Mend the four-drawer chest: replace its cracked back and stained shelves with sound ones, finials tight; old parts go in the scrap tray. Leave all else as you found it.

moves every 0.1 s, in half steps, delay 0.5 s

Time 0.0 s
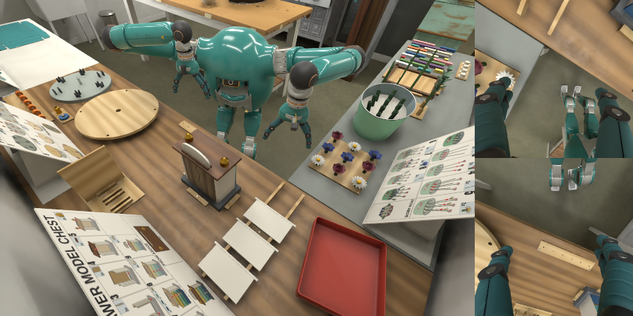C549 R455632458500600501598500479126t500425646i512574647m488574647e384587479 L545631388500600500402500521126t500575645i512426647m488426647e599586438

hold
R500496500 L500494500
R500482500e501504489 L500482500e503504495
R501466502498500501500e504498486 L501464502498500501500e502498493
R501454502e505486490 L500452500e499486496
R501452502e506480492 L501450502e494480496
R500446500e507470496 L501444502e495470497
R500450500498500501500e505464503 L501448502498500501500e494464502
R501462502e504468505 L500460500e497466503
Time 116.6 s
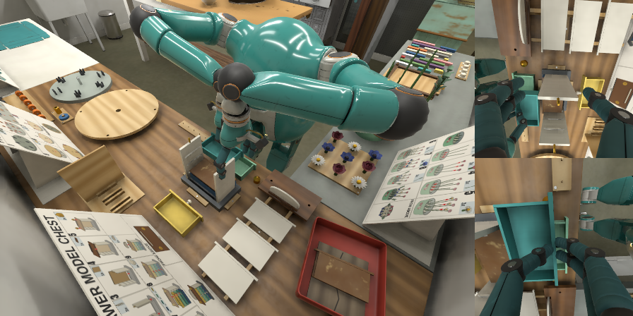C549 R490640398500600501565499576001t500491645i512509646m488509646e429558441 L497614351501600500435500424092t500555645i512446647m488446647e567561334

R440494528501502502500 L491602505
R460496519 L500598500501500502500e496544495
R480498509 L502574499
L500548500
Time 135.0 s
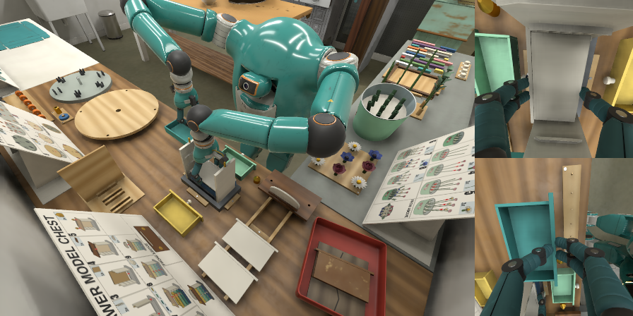C549 R459638416500600501565499576001t500491645i512509647m488509646e415557473 L480650366502600502436502423074t500547645i512456646m488456646e547579336

Lt500503500i500497500m500497500
Lt500504500i500497500m500497500
Lt500506500i500494500m500494500
Lt500503500
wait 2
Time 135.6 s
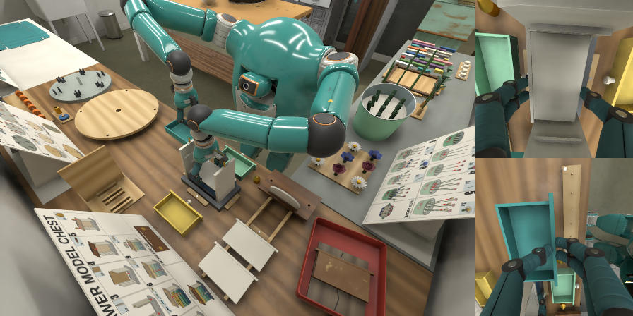C549 R459638416500600501565499576001t500491645i512509647m488509646e415557473 L479650366502600501436502423078t500549645i512454647m488454647e547579336

hold
hold
hold
R510500497 L500492500
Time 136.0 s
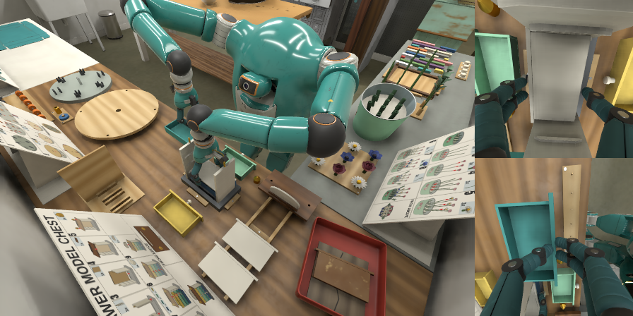C549 R459638416500600501565499576001t500491645i512509647m488509646e415558473 L480650366502600501436502423088t500553645i512449647m488448647e547579336

R525500494 L500476500
R550502486 L500458500500502500500
R577504479 L500442500
R593506470e535494407 L499424498e506452504
R596504459e549494398 L499406498499500503500
R592504447e556500400 L503398495
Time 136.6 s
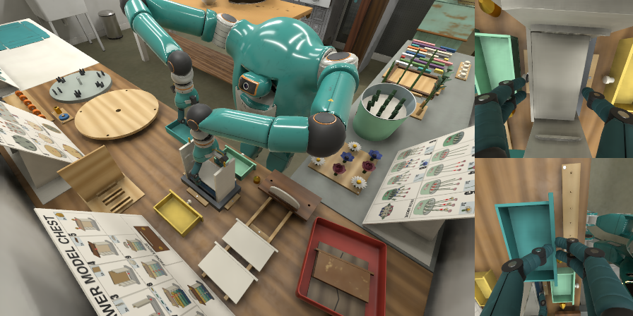C549 R461638416500600501565499576001t500491645i512509647m488509646e415557470 L479647366502600501436502423088t500553645i512448647m488448647e547578336

R590504440499500498500e562506405 L507400489499500503500
R584504435499498498500e565508414 L517416469
R576506436 L535452438
R560502443499494498500 L549478417
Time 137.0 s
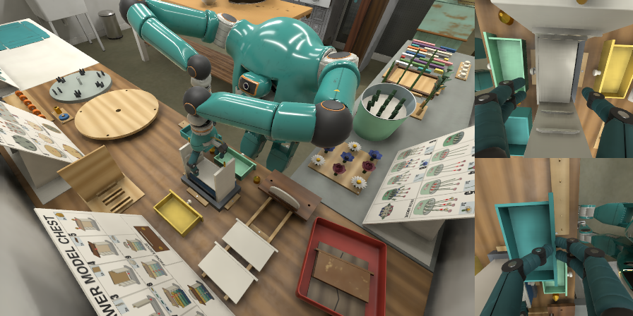C549 R481639408500600501565499576001t500491645i512509647m488509646e423557452 L479629366501600501435501424088t500553645i512448647m488448647e548568337

R537504459499488498500t500515492m500490496 L556496411
R515502474498490501500 L553502410
R503500491 L553512410
L552526412t500498500i500502500m500502500
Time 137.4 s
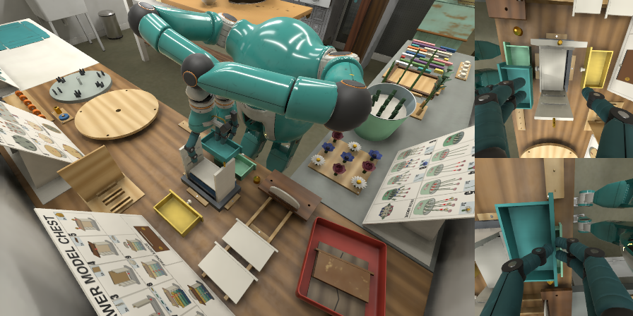C549 R497640396500600502565499576001t500491645i512509647m488509646e437558432 L483614359499600500435500424088t500553645i512448647m488448647e555560337

L547544418
L541558426
L539568431
L536574434
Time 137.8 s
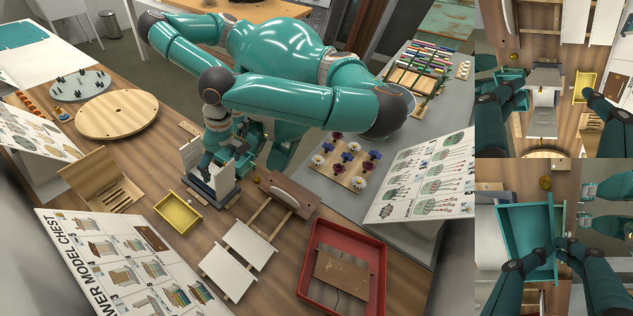C549 R502641389500600501560499580001t500491645i512509647m488509646e442560427 L495614339499600500435500424088t500553645i512448647m488448647e570562333

L532578437
L526582450
L516586470
L506576487e497526497
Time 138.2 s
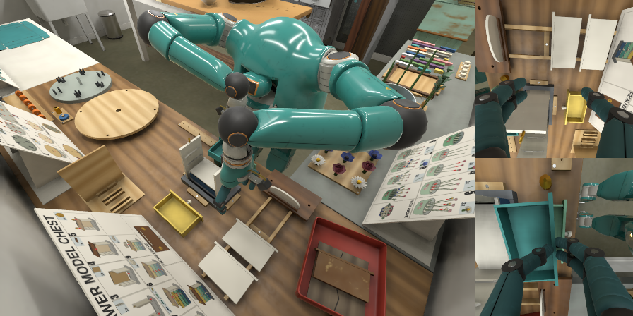C549 R502641389500600501560499580001t500491645i512509647m488509646e442560427 L504626322500600501435500424085t500551645i512450647m488450647e579568331

L503556495
R500500500500498500500 L500532500
hold
L500502500
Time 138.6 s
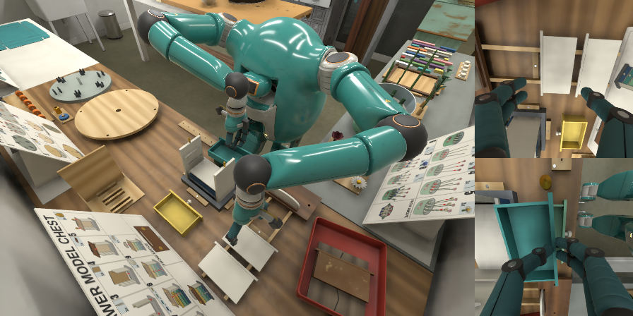C549 R502641389500600501560499580001t500491645i512509647m488509646e442560427 L509646312500600501435500424085t500551645i512450647m488450647e582577330

hold
hold
R493500492 L498508501501500497500
R484500484503502501500 L497518499
